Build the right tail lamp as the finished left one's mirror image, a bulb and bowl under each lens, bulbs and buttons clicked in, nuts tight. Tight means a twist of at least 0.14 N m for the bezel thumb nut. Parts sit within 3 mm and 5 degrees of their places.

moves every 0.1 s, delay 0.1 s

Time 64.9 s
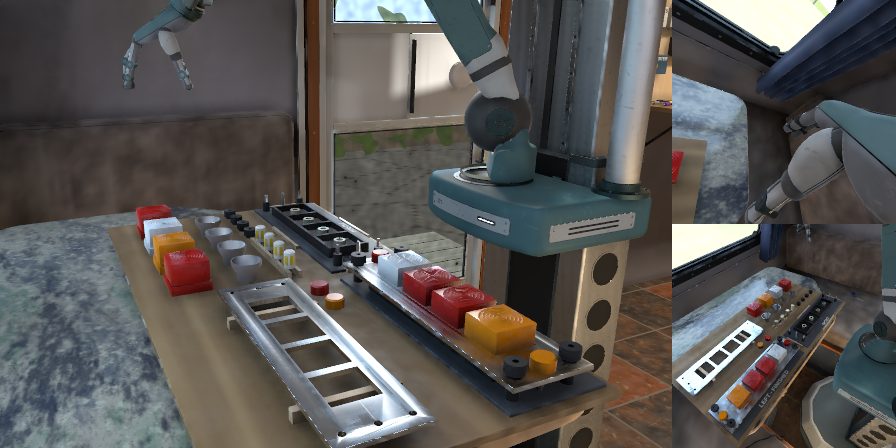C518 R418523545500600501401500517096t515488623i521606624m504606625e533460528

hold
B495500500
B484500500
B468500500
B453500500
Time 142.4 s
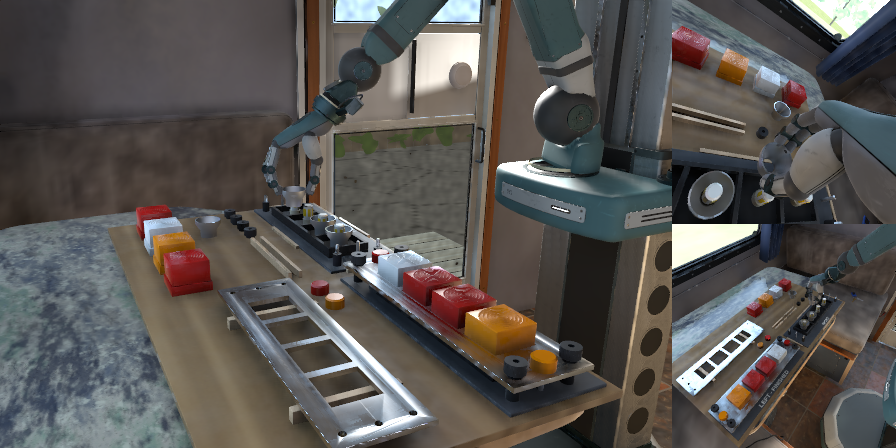C518 R484567520499599489400499504040t515519624i524574625m506574625e579456535

R508500507
hold
R500500501
hold
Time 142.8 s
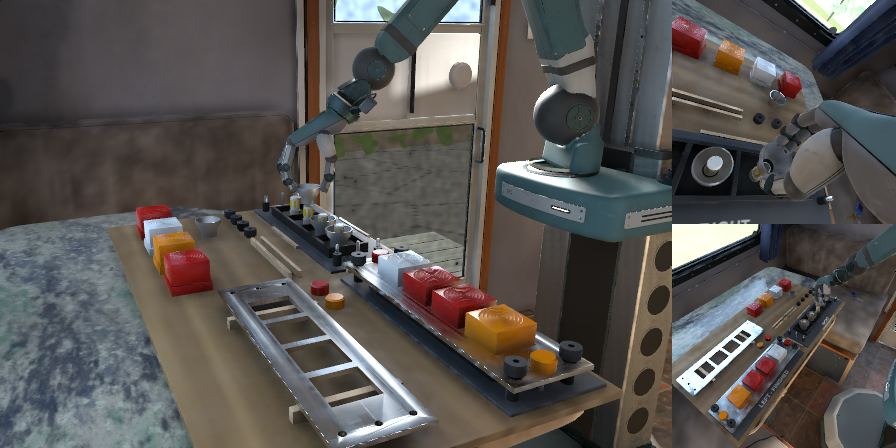C518 R489567523499599490400500506040t515519624i524574625m506574625e582455536

hold
hold
R500501500
R499502500
R499504500
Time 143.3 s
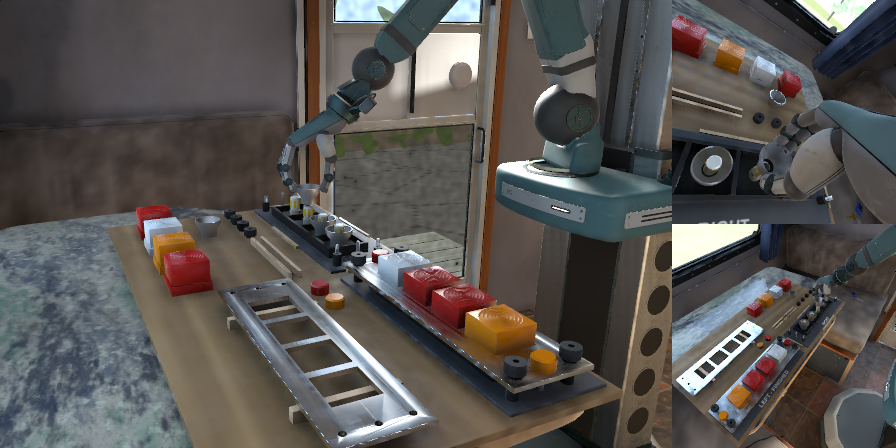C518 R489567523500599490400500506040t515519624i524574625m506574625e582455536

R500506500t501505500i500497500
R501510500
R500512500
R500513500
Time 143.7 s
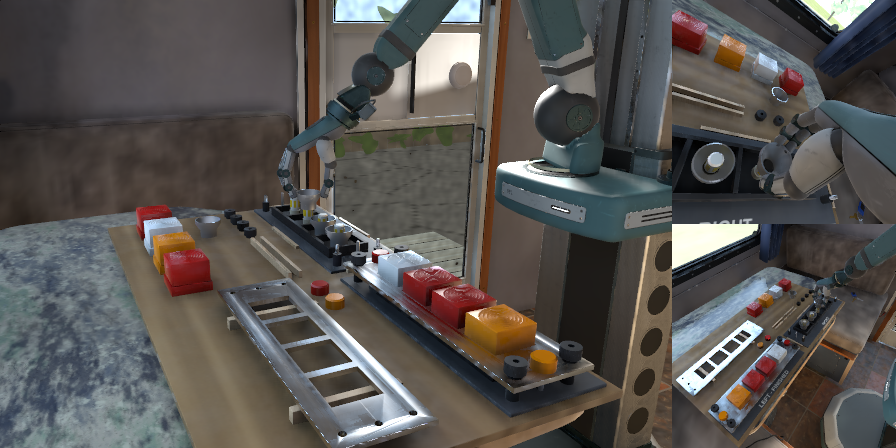C518 R489570523500599490400500506040t515519625i524574625m506573625e580455536

R500512500
R500511500
R500510500
R500508500
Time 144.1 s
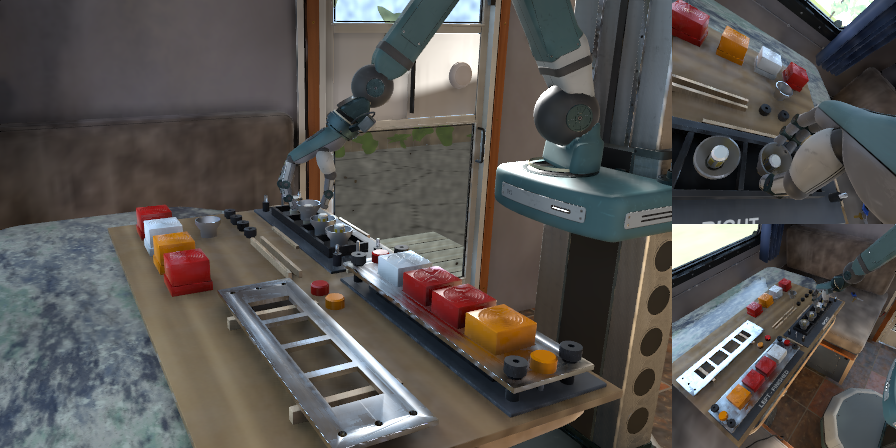C518 R488575523500599490400500506040t516519625i524574625m506573625e577457536

R500506500
hold
R500502500
hold
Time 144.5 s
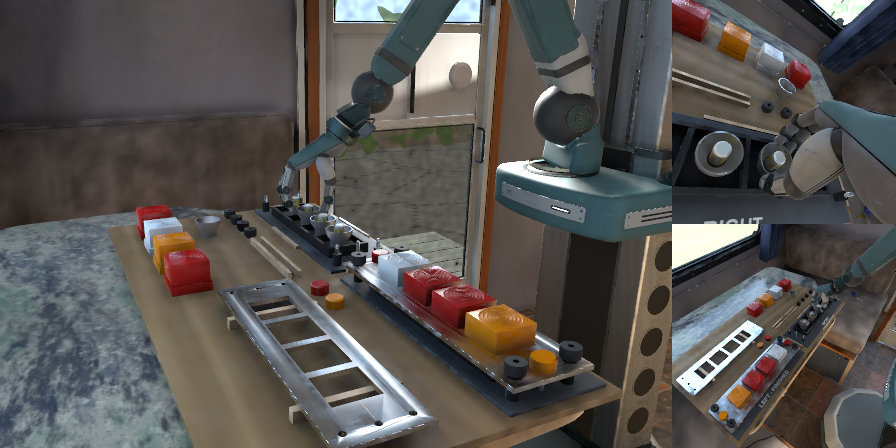C518 R488577523500599490400500506040t516519625i524574625m506573625e575458535

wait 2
Rt501503500i500499500m500499500
Rt500499500i500499500m500499500
Rt500498500i500502500m500502500
Rt500496500i500504500m500504500
Rt500494500i500507500m500507500
Rt500496500
Ri499503500m500503500
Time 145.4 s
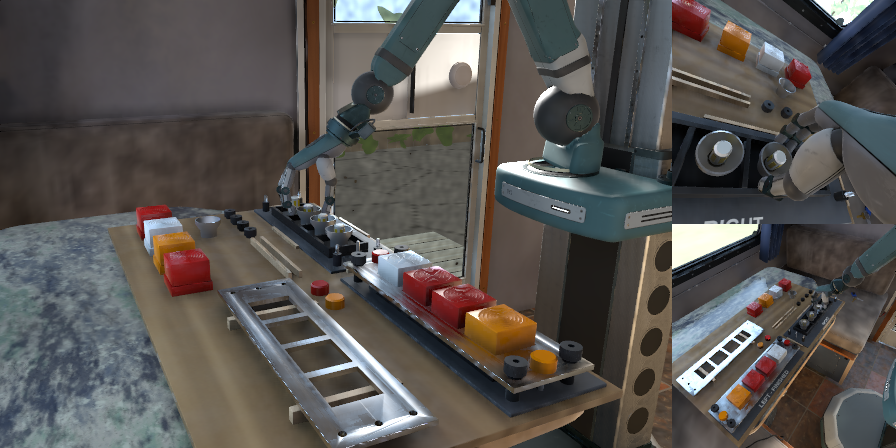C518 R489577523500599490400500506047t515515625i524578626m507577625e574458535

hold
R500496500
R500488500
R494481498
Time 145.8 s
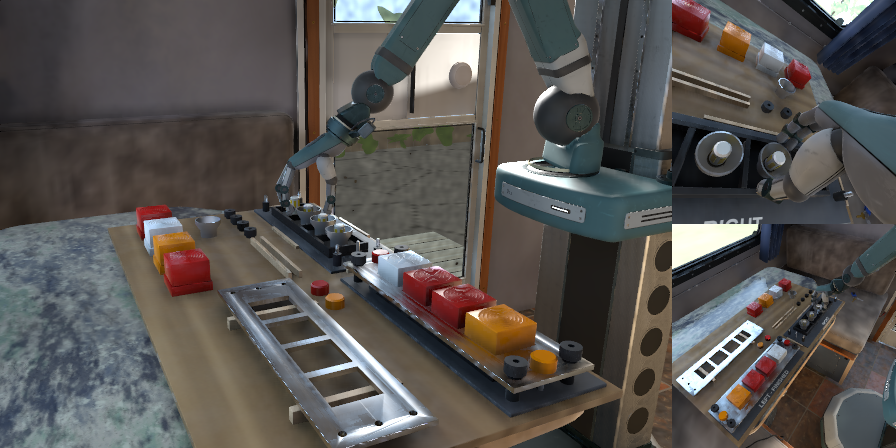C518 R489576523500599490400500506053t515513625i524581626m507580625e575458535

R484477496501498500500
R470481494502496500500
R459489492503495500500
R451496490503495500500
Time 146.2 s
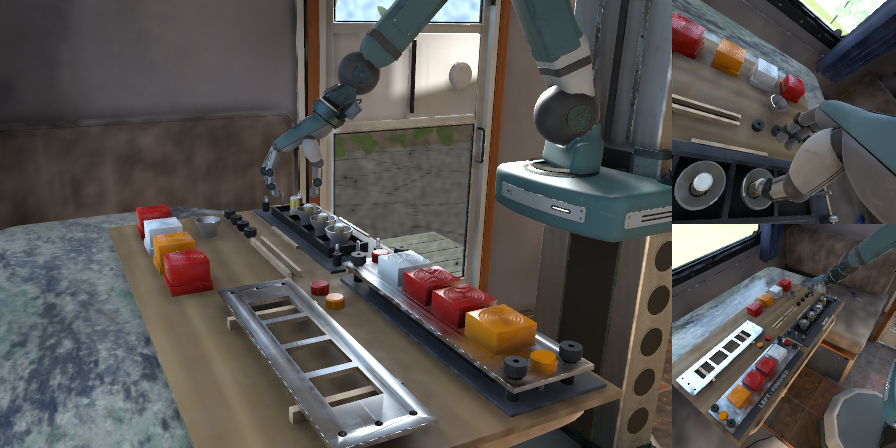C518 R480568522500600492400500502053t515513625i524581626m507580625e576457535

R448499489503494501500
R448500489503494501500
R450502489503494501500
R453506490503495501500
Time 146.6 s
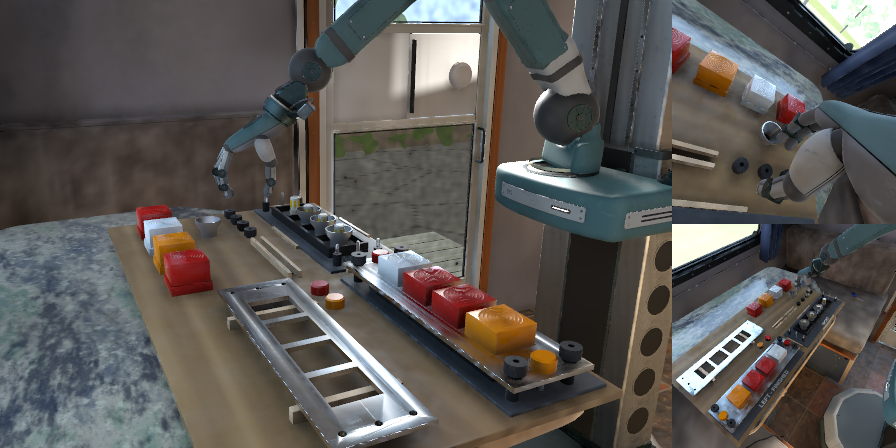C518 R459568517501600496400500494053t515513625i524581626m507580625e562464533

R459512491503495501500
R470516493502496501500
R485517496
R496512499
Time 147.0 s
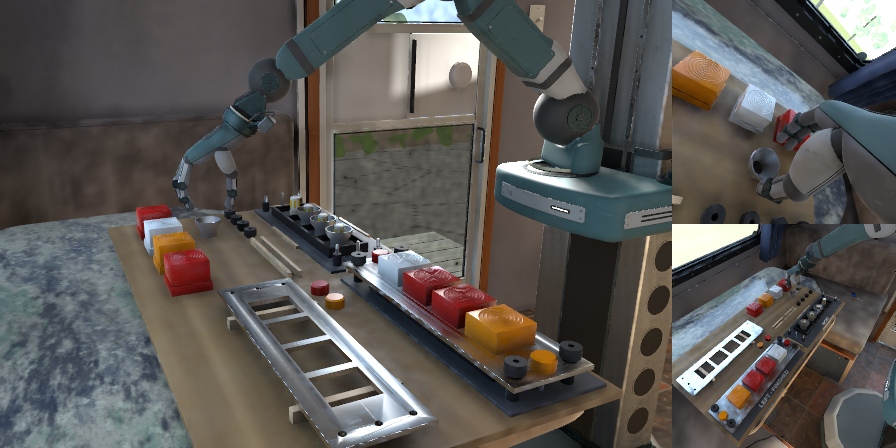C518 R444573514501600500401501488053t515513625i524581626m507580625e549475531

R500506500
hold
hold
hold
R500500501
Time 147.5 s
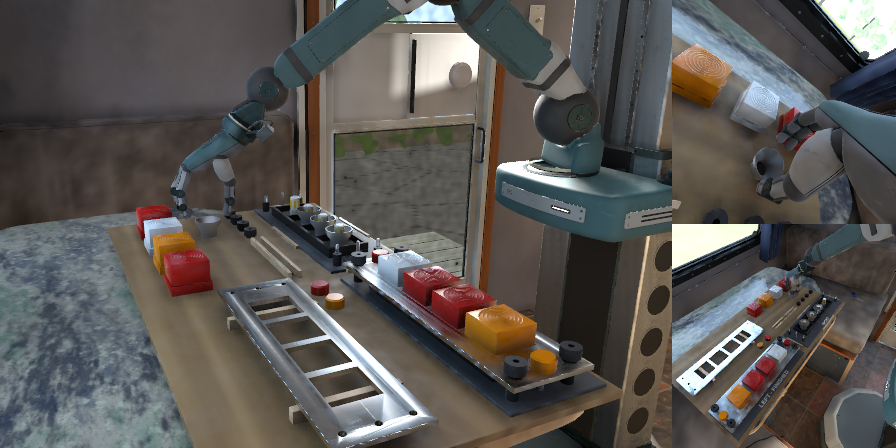C518 R444575514500600500401500488053t515513625i524581626m507580625e547477530

R500501501
R500503500
R500505500
R500507500
R500509500
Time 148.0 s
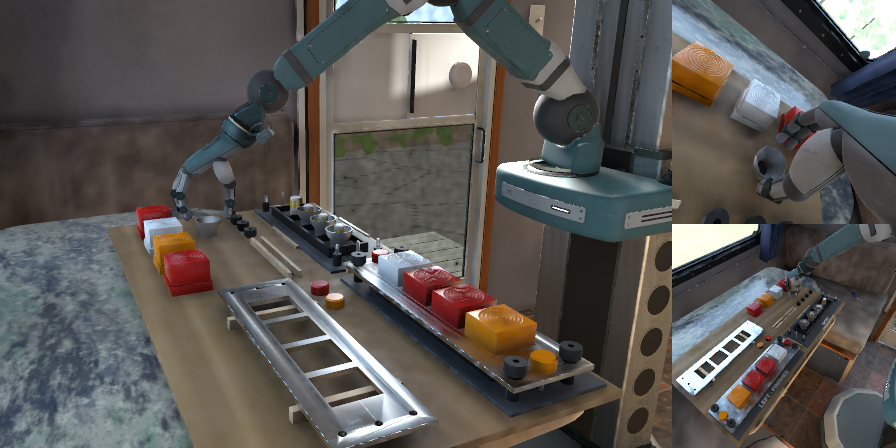C518 R444577514500600500401500488053t515513625i524581626m507580625e547477530

R500508500
R500505500
R500502500
hold
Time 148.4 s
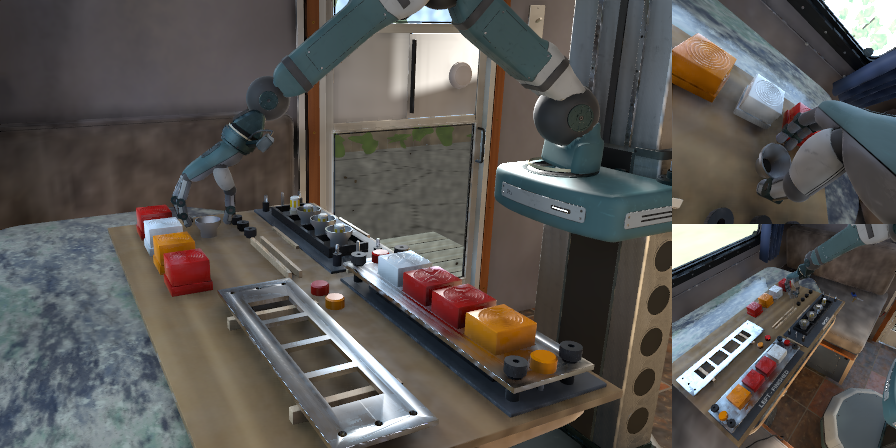C518 R444579514500600500401500488053t515513625i524581626m507580625e545479530

Rt500506500i500495500m500495500
hold
Ri500495500m500495500
Rt500505500i500495500m500495500
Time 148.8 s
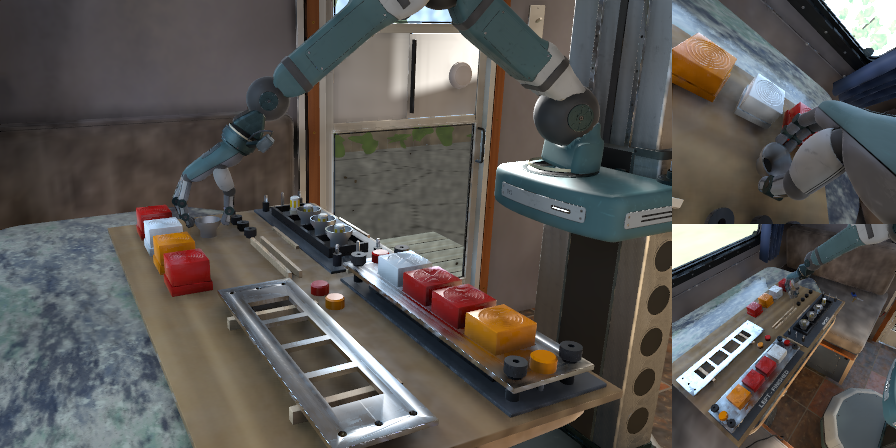C518 R444580514500600500401500488044t515517625i523577626m507576625e545479530

Rt500505500i500494500m500495500
Rt500500499i500498500m500495500
Rt500504499i500498499m500499499
Rt500507498m500499499
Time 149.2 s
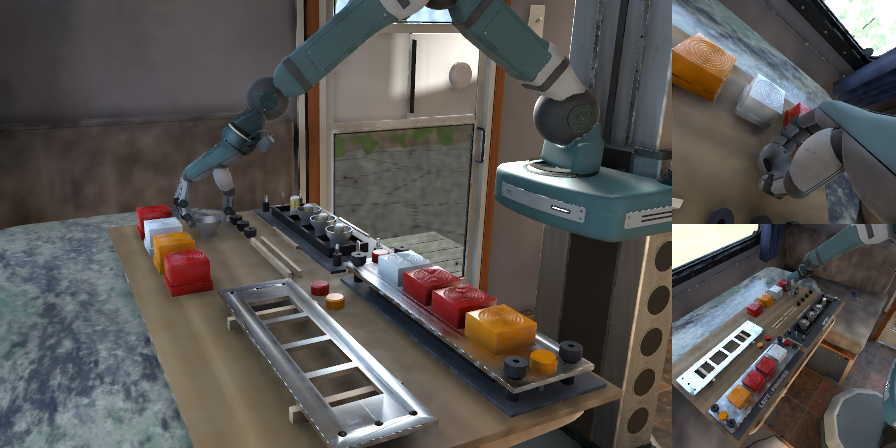C518 R444579514500600500401500488041t515517625i524573626m507573626e545479530

Rt500508499
Ri500497500m500498499
hold
hold
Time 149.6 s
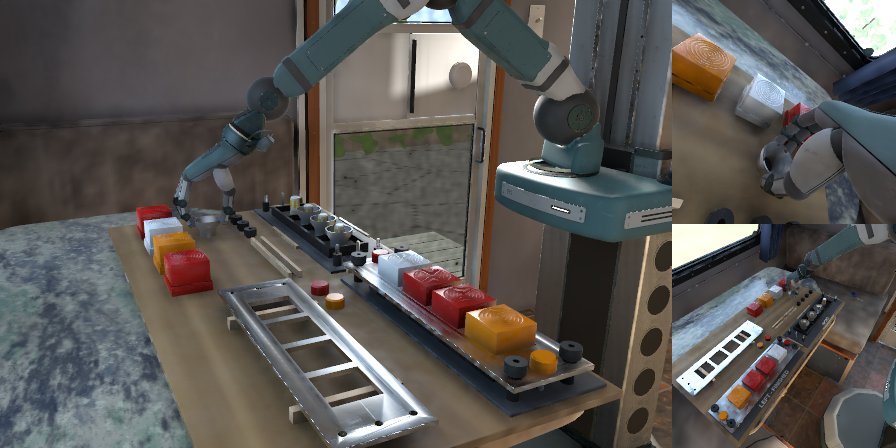C518 R444579514500600500401500488040t515519624i524574625m507574625e545479530

R500492501
R500483501
R502473501500500500500
R506470503
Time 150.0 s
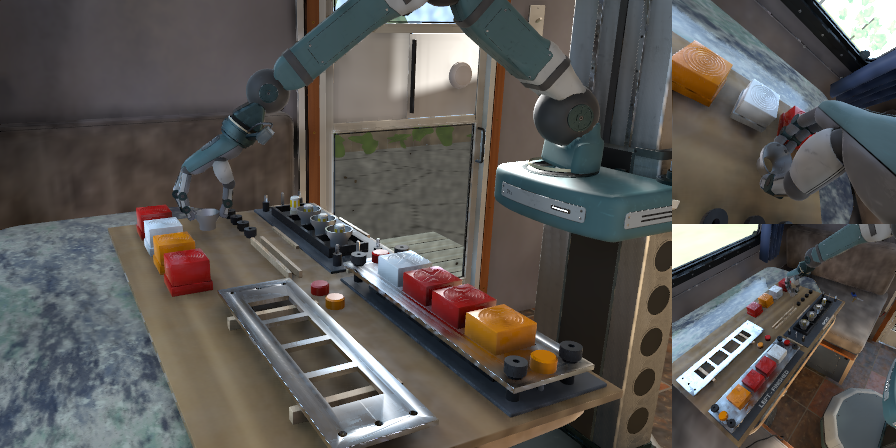C518 R444575514500600500401500488040t515519624i524574626m507574625e547477531

R518474511500502500500
R531482520500503500500
R540491526500504500500
R544497528500505499500
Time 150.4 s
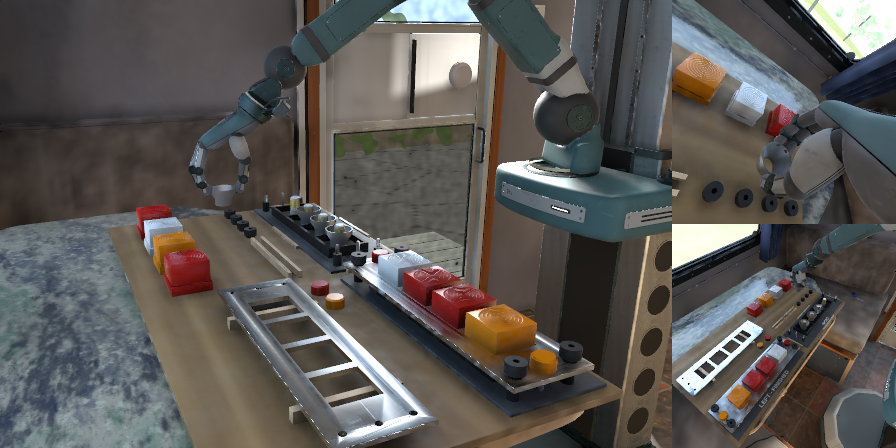C518 R453566520499600500400499491040t515519624i524574626m507574625e555469533

R545500529500505499500
R545500529500505499500
R542501528500505499500
R538502525500505499500
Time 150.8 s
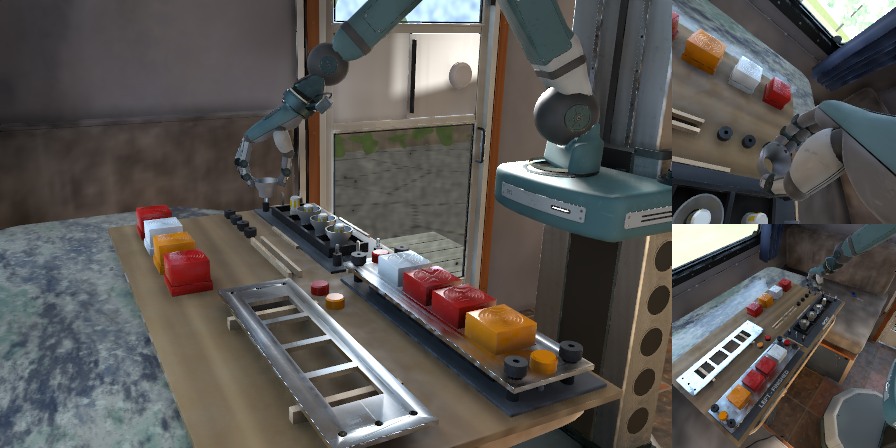C518 R471565531500600500400500498040t515519624i524574626m507574625e569460537

R528503519500504499500
R518503513
R508503507500501500500t501506499
R502501503
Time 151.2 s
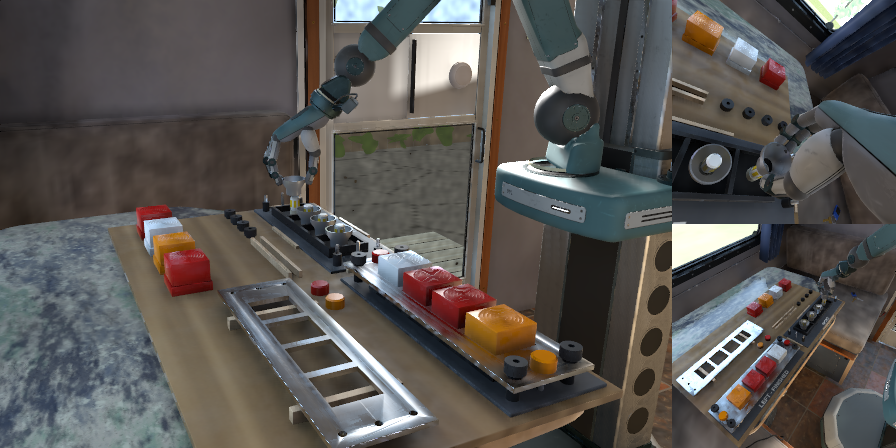C518 R481567538500600500400500503040t515519624i524574626m507574625e577457539

hold
R500500500500500499500
hold
hold
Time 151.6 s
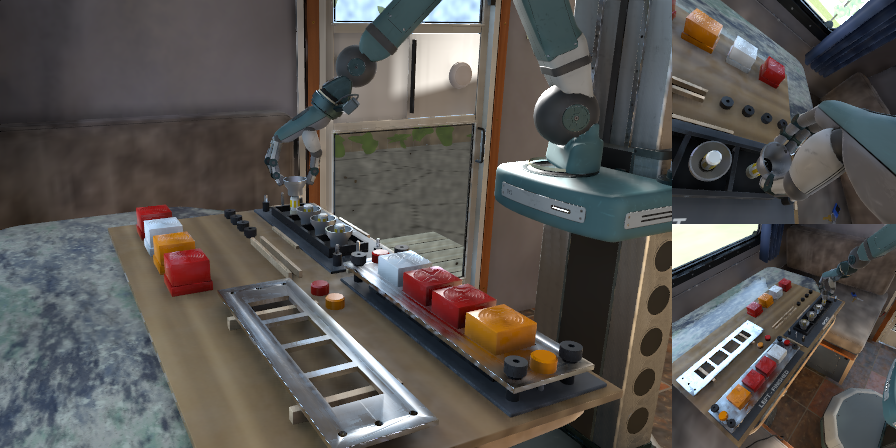C518 R482567538500600500400500503039t516519624i524574626m507574625e577457539

R499500500
R499501499
R499504499
R500506500
R500510500
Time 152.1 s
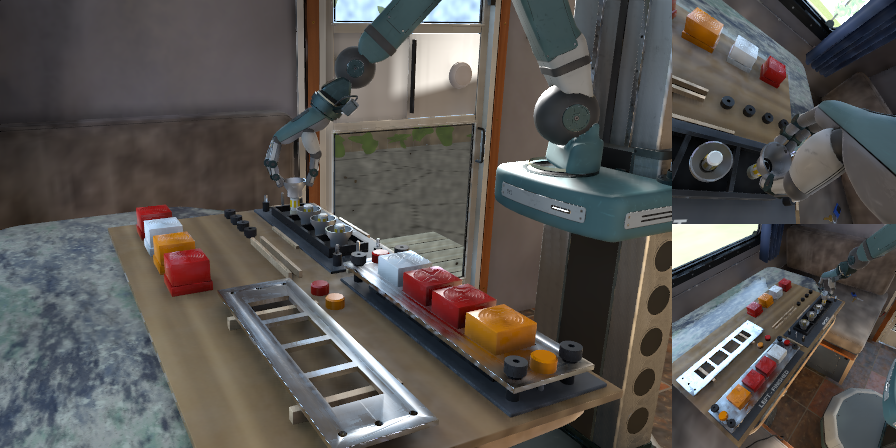C518 R481567538500600500400500503039t516519624i524574626m507574625e577457539

R500512500
R500513500
R500512500
R500511500
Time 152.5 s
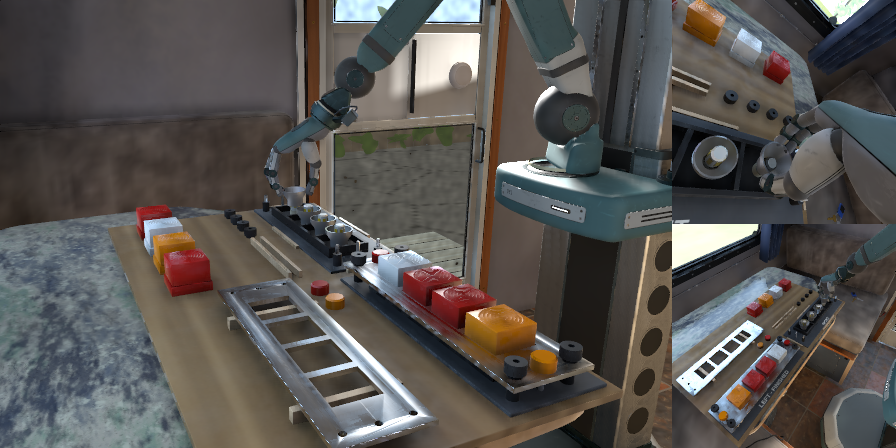C518 R481573538500600500400500503039t516519624i524574626m507574625e574458539

R500510500
R500508500
R500506500
R500503500
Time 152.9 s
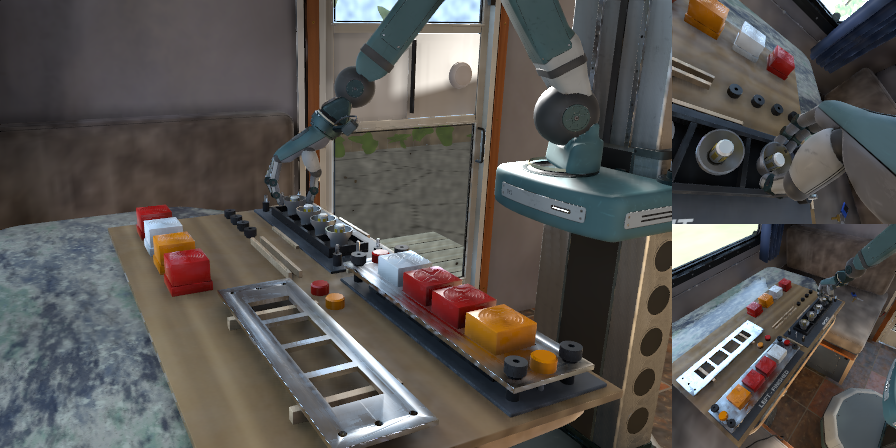C518 R481576538500600500400500503039t516519624i524574626m507574625e571459539

R500502500
hold
hold
hold
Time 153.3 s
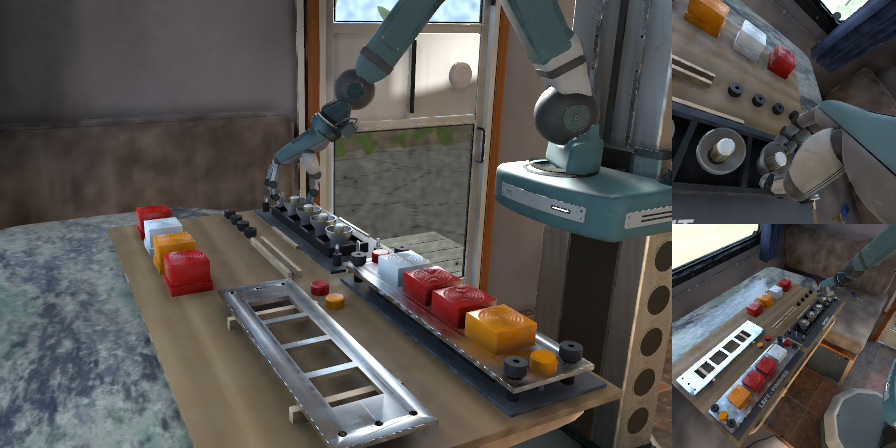C518 R481577538500600500400500503039t516519624i524574626m507574625e570460539

Rt501503500i499498500m500499500
Rt500499500i500499500m500499500
Rt500498500i500502500m500502500
Rt500496500i500505500m500505500
Rt500495500i500507500m500507500
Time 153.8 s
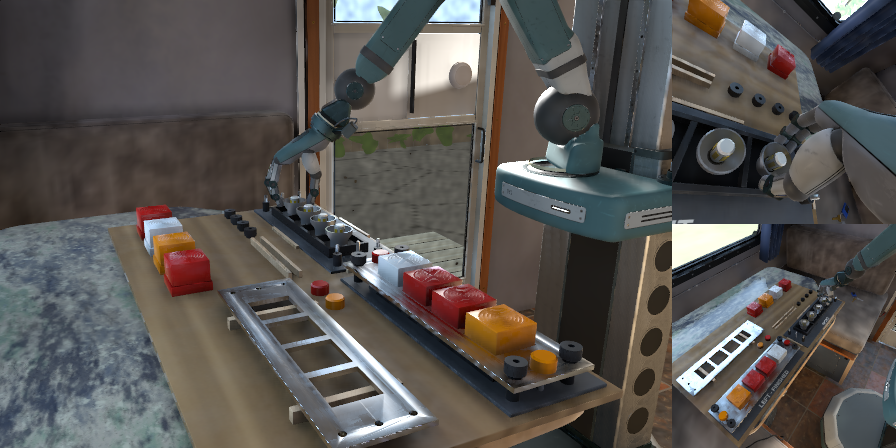C518 R481577538500600500400500503042t516518624i524574626m507574625e570460539

Rm500505500
Rt500498500i500502500m500502500
hold
R500495500
R500487500
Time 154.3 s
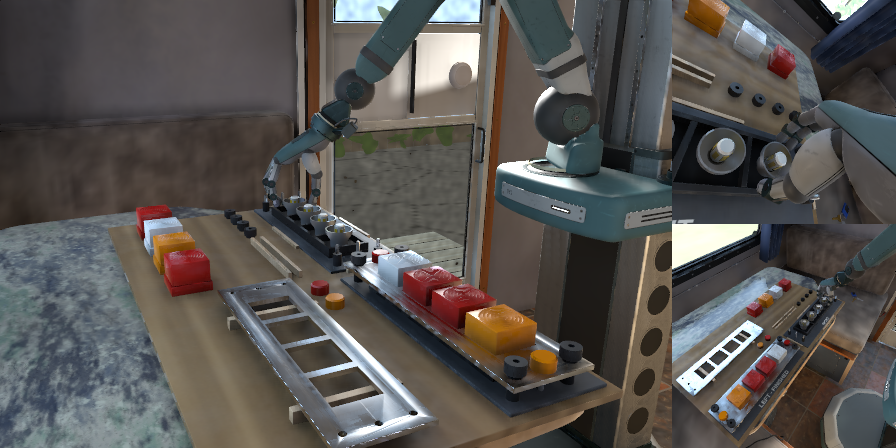C518 R481577538500600500400500503052t516513624i524581626m507580625e570460539

R493481497501498501500t500494500i500506500m500506500
R480479493503495501500
R465484488504492500500
R455490484505490500500
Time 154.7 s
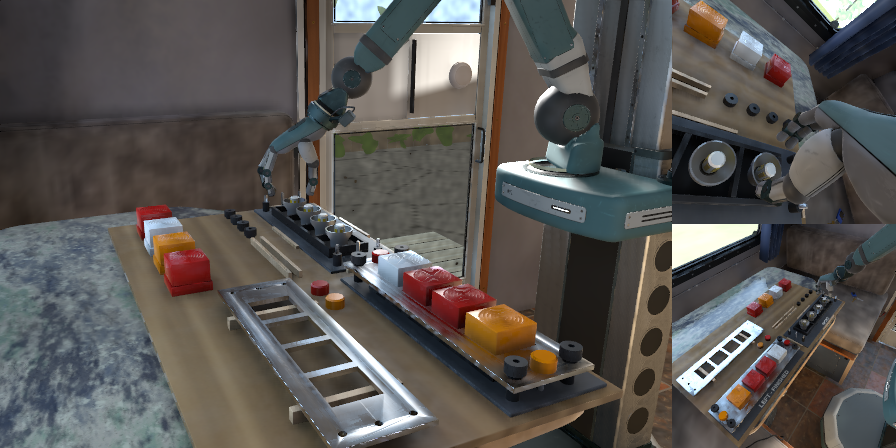C518 R478571537499600501400499500060t515509624i524585626m507584625e572459539

R450496481506488501500
R448499479506488502500
R447500479506488502500
R445500479506489502500
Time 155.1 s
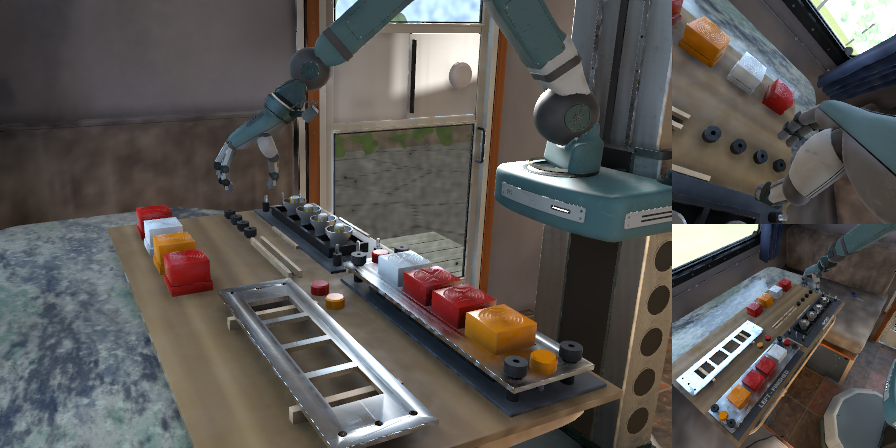C518 R458568530498600509401500484064t515508624i524586626m507586625e560466536

R446500479506489502500
R448501480506489502500
R451502481506490503500
R454503482505491503500
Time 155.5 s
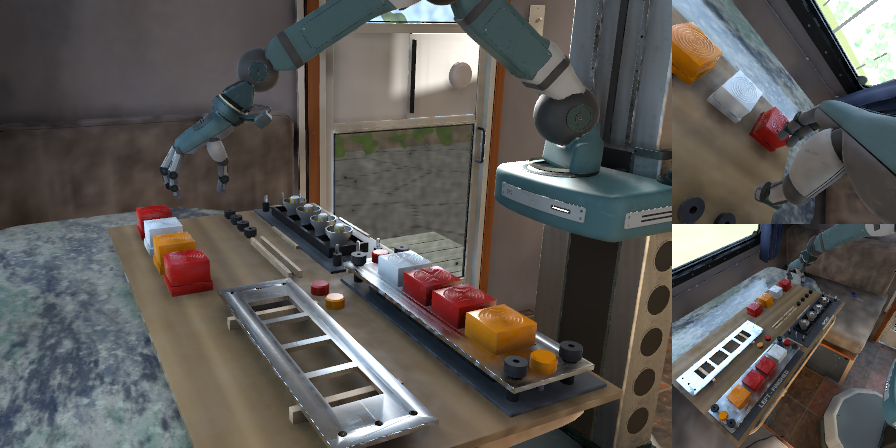C518 R436568522495598517405501468064t515508624i524586626m507586625e545479533

R462504486504493502500
R474507490503495502500
R486506494
hold
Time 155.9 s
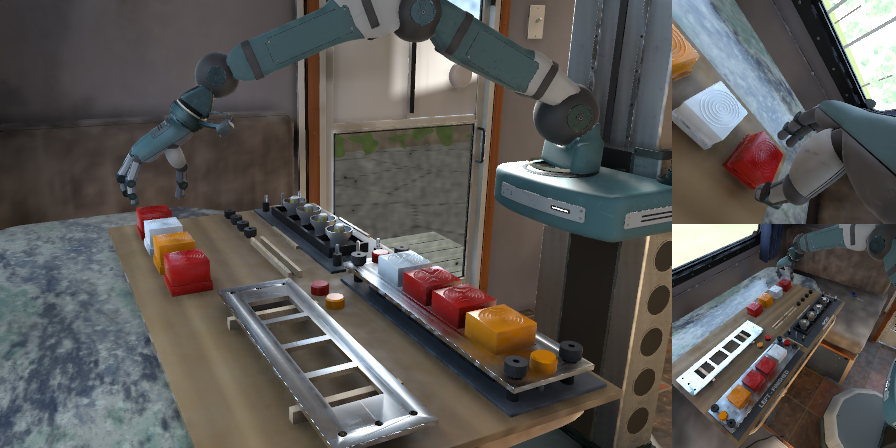C518 R420570516491597522409501459064t515508624i524586626m507586625e535493530

hold
R500500500
R500500500500500500500
hold
hold
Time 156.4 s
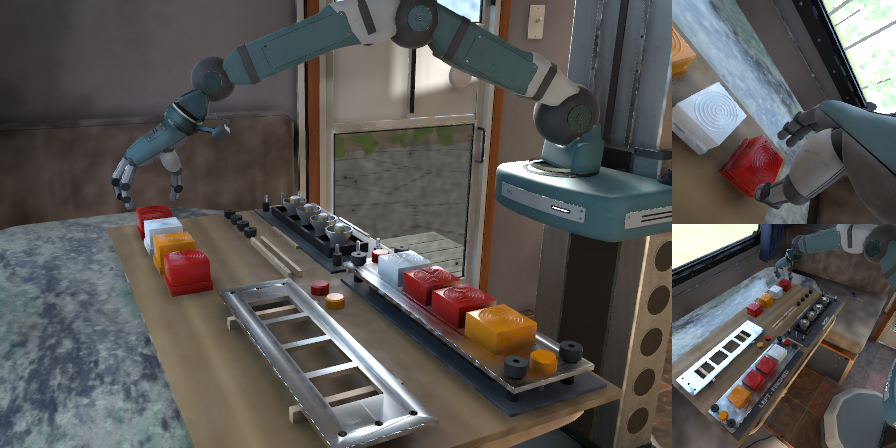C518 R419570516490597522409500458064t515508624i524586626m507586625e534495529

R500501500
R500505500
R500511500
R500514500
R500514500
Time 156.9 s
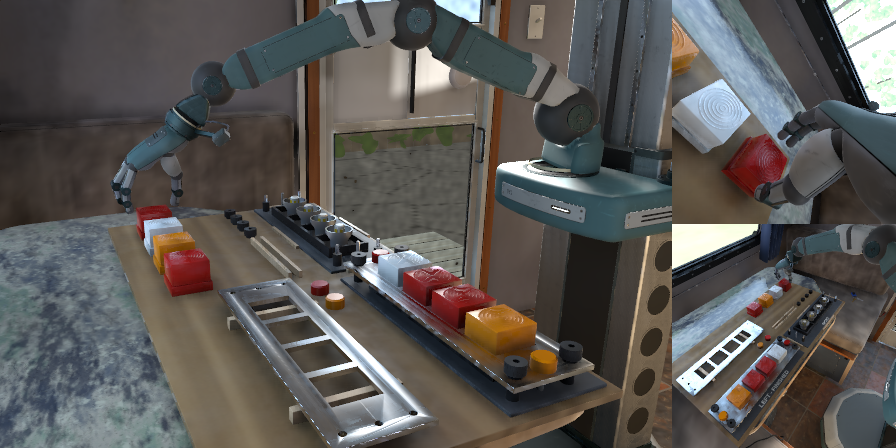C518 R419573516490597522409500458064t515508624i524586626m507586625e533495529

R500510500
R500506500
R500503500
hold
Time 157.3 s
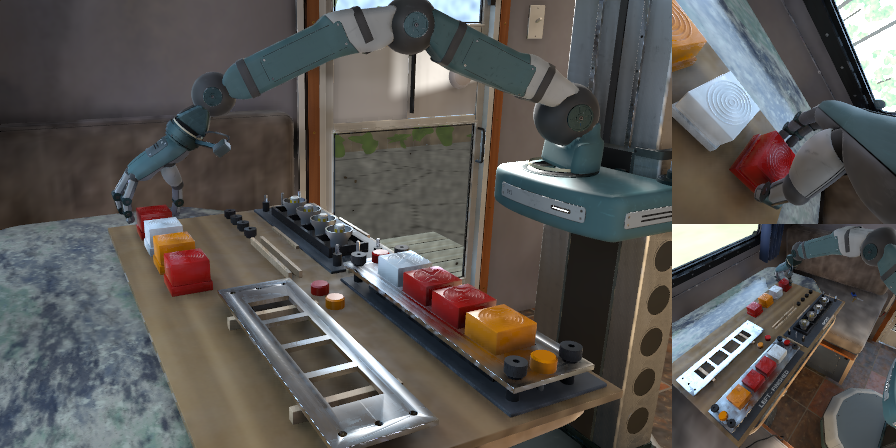C518 R419577516490597522409500458064t515508624i524586626m507586625e532497529

hold
Rt500506500i500496500m500495500
hold
Rt500506500m500495500
Rt500505500i500496500m500495500
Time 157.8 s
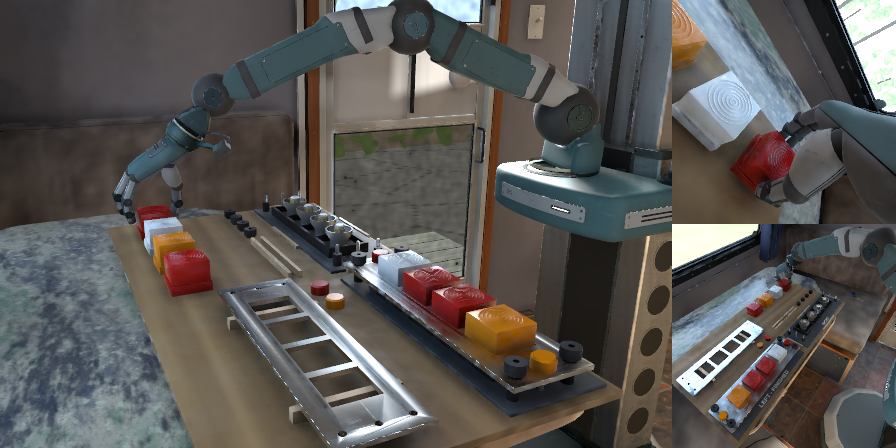C518 R419577516490597522409500458057t516511624i524584626m507583625e532497529

Ri500496500m500495500
Rt500499500i500496500m499500500
Ri500495500m500501500
Rt500503500i500499500m500498500
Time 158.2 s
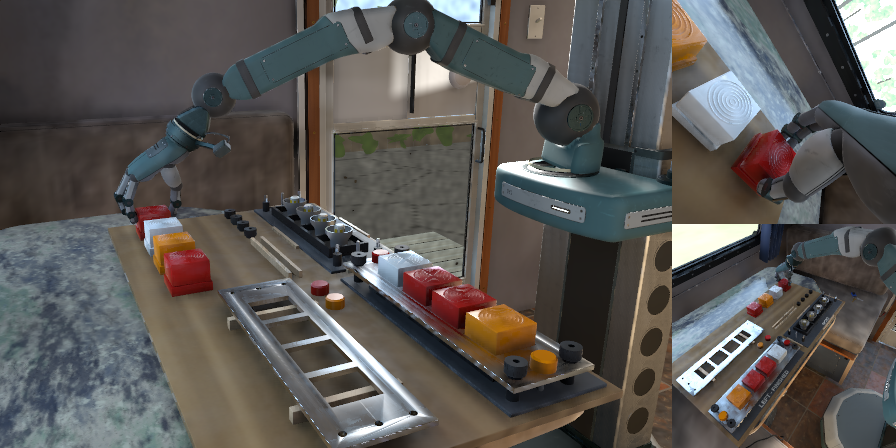C518 R419577516490597522409500458052t516513624i524580626m507580625e532497529

Rt500507499i500499499m500496499
hold
Ri499498500
Ri499497500m500497500
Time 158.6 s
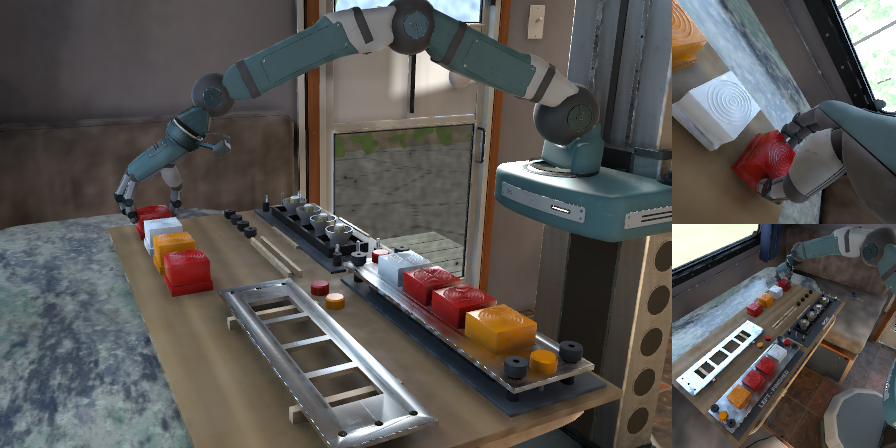C518 R419577516490597522409500458051t516514624i524580625m506579625e532497529

Rt500505500
R500499500
R500492500
R500484500
